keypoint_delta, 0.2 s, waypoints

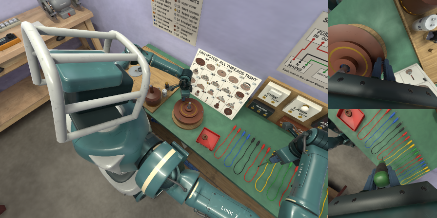R 440 656 155, 0 100 0, 94 0 35, 29. L 102 837 588, 0 100 0, -6 0 100, 8. Base. Camera 928, -3 85 52, 100 3 0

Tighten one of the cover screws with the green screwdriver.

R500499500526501509473501489 L500498499483500510519500489 B500500500
